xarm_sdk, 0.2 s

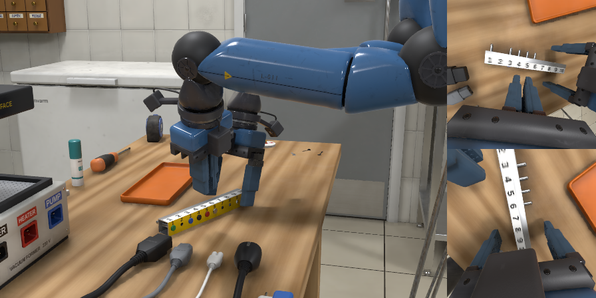R 459 -44 27, 14 22 -97, 84 -54 0, 80. L 483 56 81, 5 -33 -94, -52 -81 26, 9. Camera 305 908 372, 16 -95 -26, -99 -17 -1
right.set_servo_cartesian([459.3, -43.8, 27.1, 180.0, -15.1, 57.3])
right.set_gripper_position(727)
left.set_servo_cartesian([482.7, 55.8, 81.3, 164.8, -12.1, -29.6])
left.set_gripper_position(77)

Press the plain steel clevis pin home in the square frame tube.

right.set_servo_cartesian([457.7, -47.8, 52.8, 180.0, -15.0, 57.3])
left.set_servo_cartesian([500.1, 72.8, 106.0, 165.0, -11.6, -29.7])
left.set_gripper_position(439)
